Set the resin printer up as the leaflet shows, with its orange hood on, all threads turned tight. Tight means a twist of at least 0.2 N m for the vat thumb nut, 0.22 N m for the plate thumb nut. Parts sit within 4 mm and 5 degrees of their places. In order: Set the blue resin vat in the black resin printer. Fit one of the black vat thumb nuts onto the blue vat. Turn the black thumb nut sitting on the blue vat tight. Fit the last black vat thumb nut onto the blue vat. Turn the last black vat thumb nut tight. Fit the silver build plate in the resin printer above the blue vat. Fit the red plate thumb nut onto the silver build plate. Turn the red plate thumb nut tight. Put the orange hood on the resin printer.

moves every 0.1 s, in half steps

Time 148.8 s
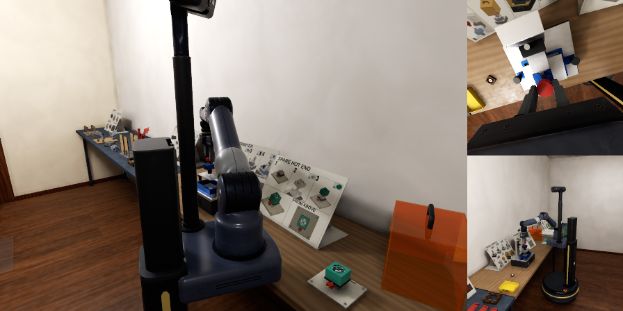C516 R467603591501600499550499414032e487531510

R500504498500612500500
R500504498502610500500
R500504498502610500500
R500504500500612500500
R500504500502612500500
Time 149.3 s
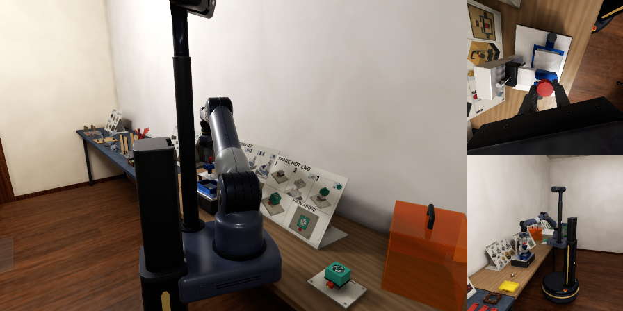C516 R467603591501600499450500413032e487531510

R500504500502612500500
R500504500502610500500
R502504500502608498500
R502504500500612498500
R502504500500612498500
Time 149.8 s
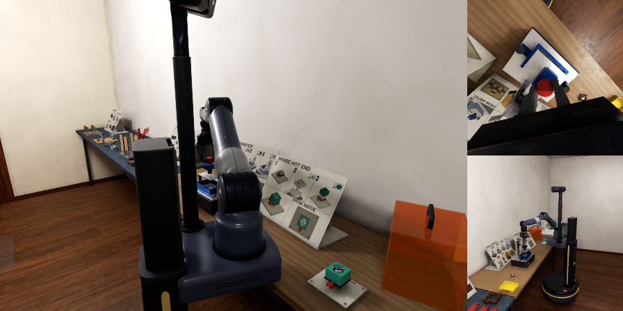C516 R467603591500600499400500499032e488531510

R502504500502612498500
R502504500502612498500
R502504500500610498500
R502504500500612498500
R502504500500612498500
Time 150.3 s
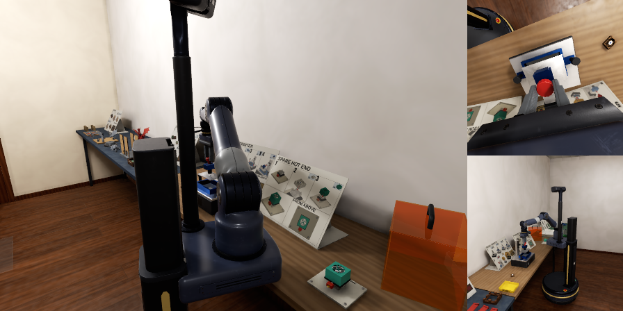C516 R467603591500600500449500586032e488531510

R502504500500612498500
R502504500500610498500
R502504500500610500500
R502504498500612500500
R502504498500612500500
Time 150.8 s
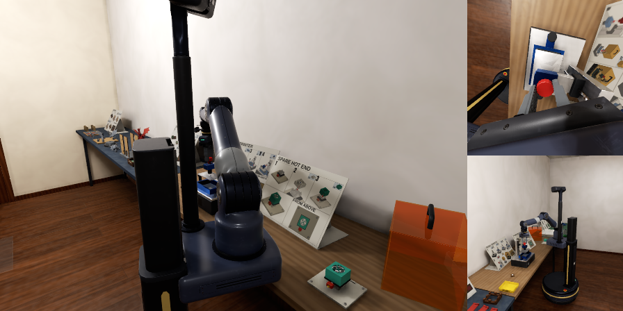C516 R467604591501600500549500587032e487531510

R502504498500610500500
R502504498500604500500
R502504498500564500500
R502504498500522500500
hold
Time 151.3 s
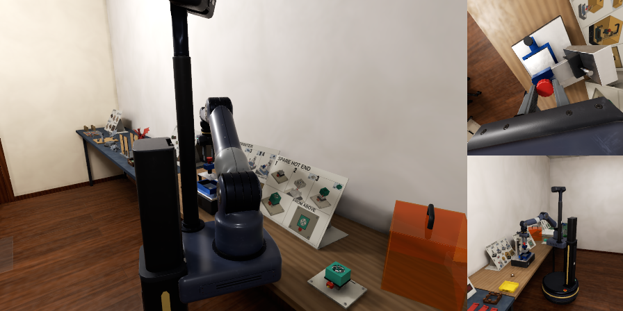C516 R467604591501600500590500544032e487531510

R502504498500502500500
hold
R502504498500500500510
hold
hold
hold
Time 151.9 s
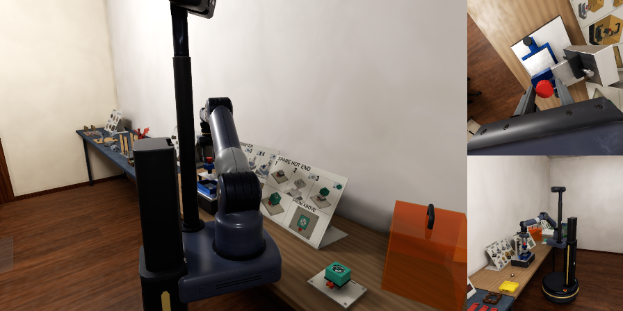C516 R467604591501600499590500544042e488531510

R502496498500492500500
R500498498500452500500
R500500498500406500500
R500498498500386500500
R502498498500384500500
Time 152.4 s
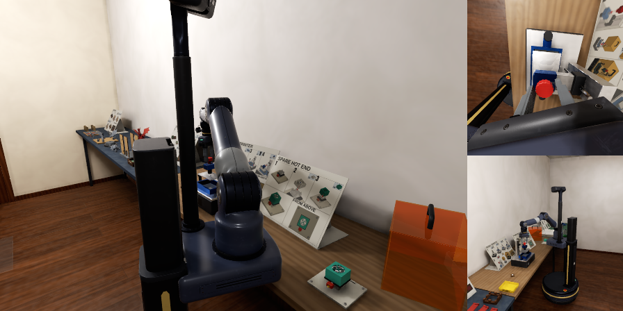C516 R467604591501600499540500592042e487531510

R502498496500384500500
R500498496500384500500
R500498498500384500500
R500500498500380500500
R502500498500382500500
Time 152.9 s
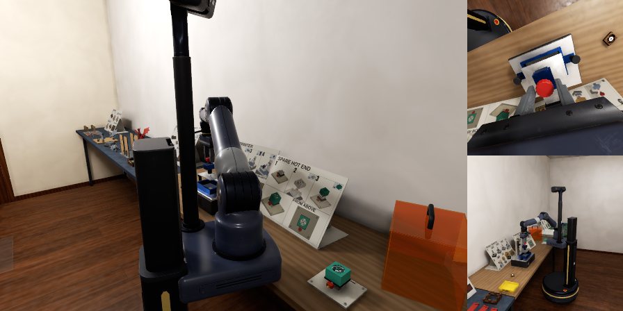C516 R467604591501600500435501576042e487531509

R502498498498382500500
R502498498498382500500
R500500498500384500500
R500498498500384500500
R500498498500384500500
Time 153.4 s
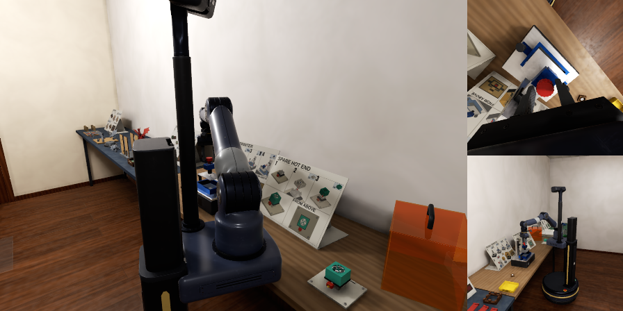C516 R467604591501600500403501474042e487531510

R502500498498384500500
R502498496498384500500
R500498498500384500500
R500498498500380502500
R502500498500384500500
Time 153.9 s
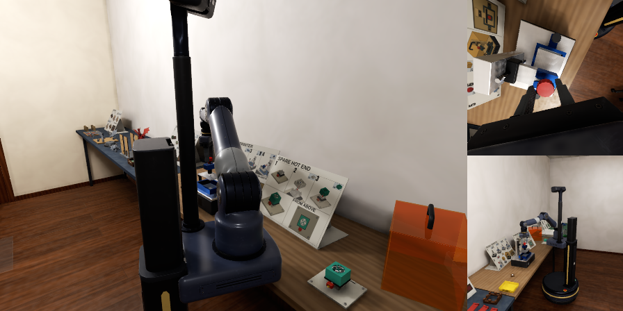C516 R467604591501600499481500402042e487531510

R502500498500384500500
R500498496500382500500
R500498498500392500460
R500498498500432500460
R502498498500476500460
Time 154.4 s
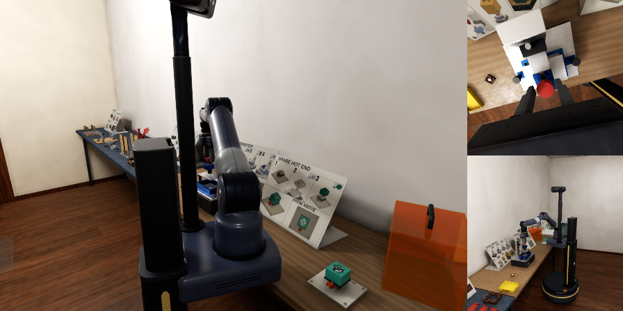C516 R467604591501600499562499421042e487531510

hold
hold
R500500498500500500466
R500500498500508500500
R500500498500550500500
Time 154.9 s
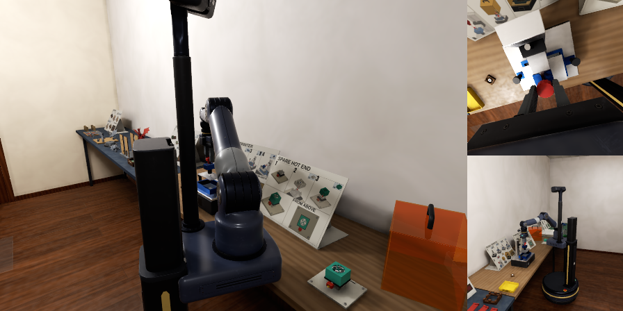C516 R467604591501600499556499417032e487531510

R500500498502594500500
R500500498502612500500
R500500498500618500500
R500500500502618500500
R500500500502618500500
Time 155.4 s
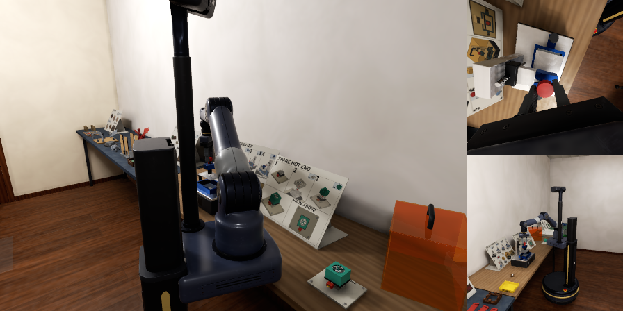C516 R467604591501600499454500411032e487531510

R500500500502618500500
R500500500502618500500
R500498500502618500500
R500498500502618498500
R502498502502620498500
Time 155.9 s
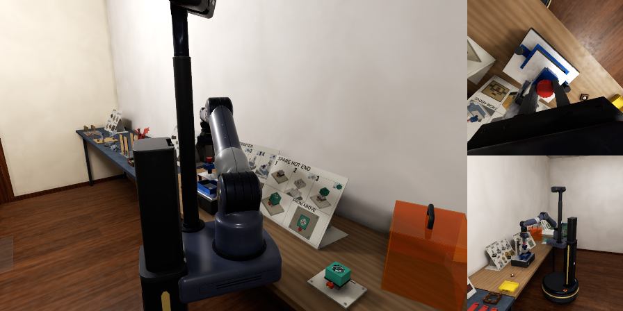C516 R467604590500600499400500503032e488531510

R502498502502620498500
R502498502502618498500
R502498500502616498500
R502498500500618498500
R504498500500618498500
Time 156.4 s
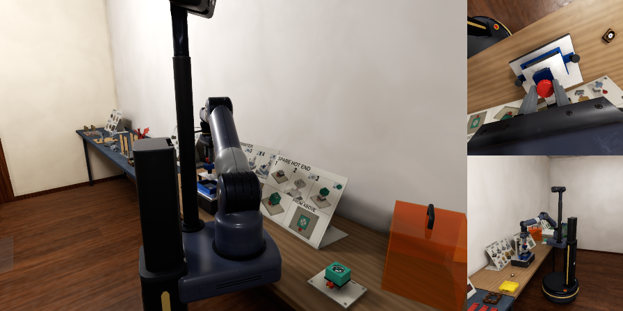C516 R467604591500600500460500591032e488531509

R504498500500618498500
R504498500500618498500
R504498500500618498500
R504498498500616498500
R504498498500616500500
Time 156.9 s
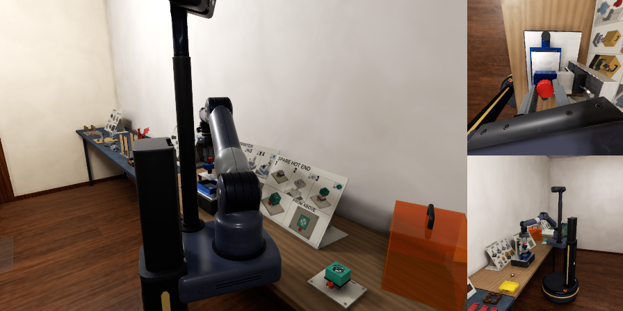C516 R467604591501600500564500577032e487531510

R504498498500608500500
R502498498500570500500
R502498498500526500500
hold
hold
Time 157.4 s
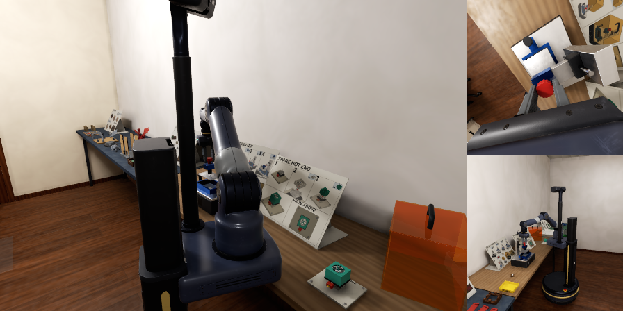C516 R467604591501600500590500543032e487531510

R502498498500500500510
R502498498500500500509
hold
hold
R500498496500490500500
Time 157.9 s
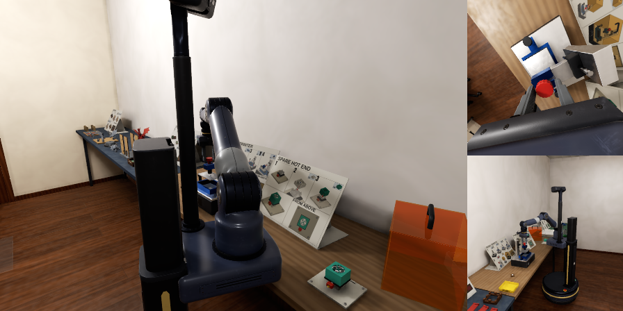C516 R467604591501600499590500544041e488531510

R502498496500450500500
R502498498500406500500
R500500498500386500500
R500500498500382500500
R500498498500382500500
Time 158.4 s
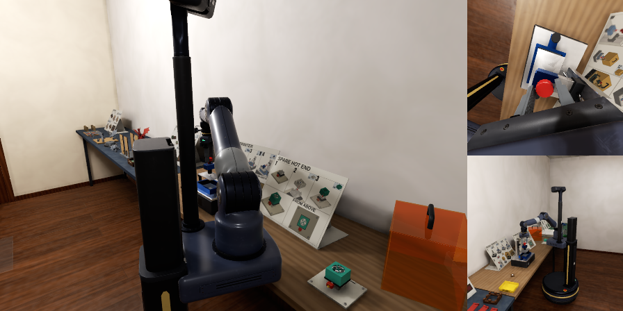C516 R467604591501600500519500598041e487531510

R502498498500382500500
R502498498500382500500
R502498498500384500500
R500498498498382500500
R500500496498384500500
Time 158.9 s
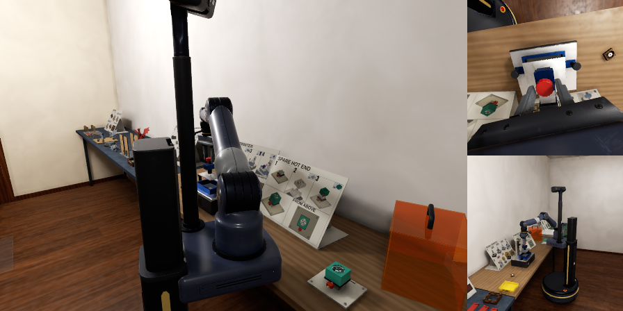C516 R467604591501600499419501559041e487531510

R500500496500382500500
R502498498500384502500
R502498498500382500500
R502500498500382500500
R500498498500382500500
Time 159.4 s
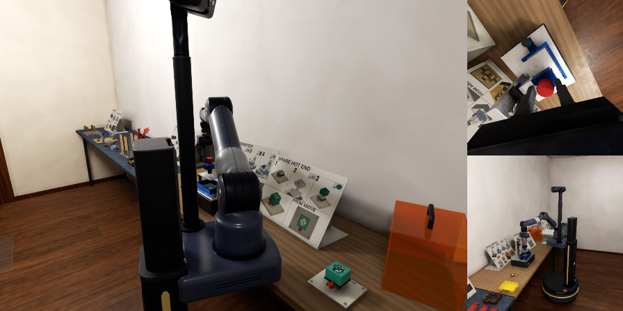C516 R467604591501600500412500453041e488531509

R500498498500384500500
R500498498500382500500
R500498498500382500500
R502500498500384500500
R502500498500384500500
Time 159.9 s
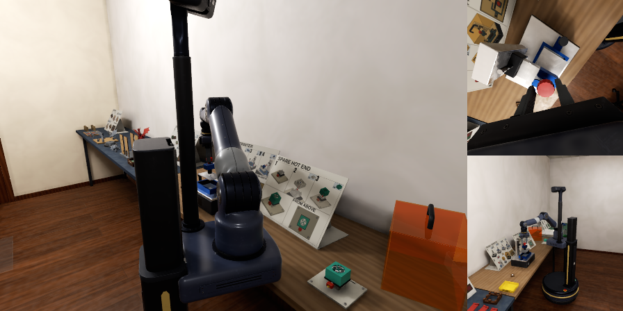C516 R467604591500600500503500400041e488531510

R500498498500382500500
R500498498500390500460
R500498496500432500500
R502498496500476500500
hold
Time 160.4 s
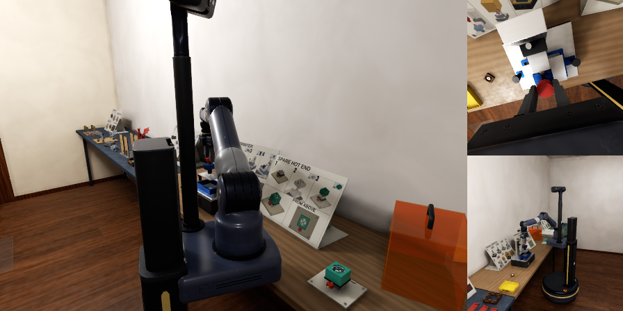C516 R467604591501600499563499422032e488531510

R502498498500510500500
R502498498500552500500
R502498498502594500500
R502498498502614498500
R500498498500618498500
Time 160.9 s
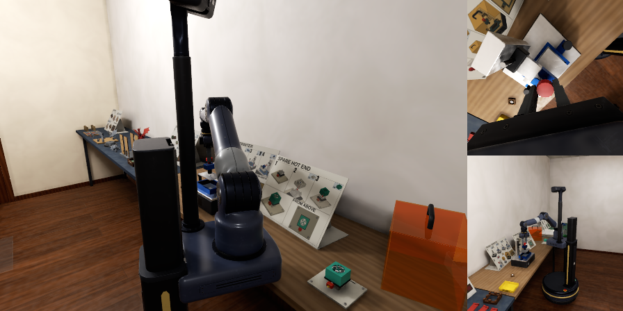C516 R467604591501600499496499400032e488531510

R500498500500618500500
R500498500502616500500
R502498500502618500500
R502498500502618500500
R502498500502618498500
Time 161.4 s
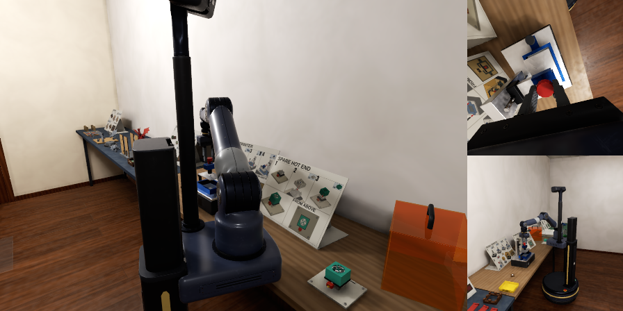C516 R467604591500600499408500460032e488531510

R502498500502618498500
R502498500502616498500
R502498500502616498500
R502498500500618498500
R502498500500618498500
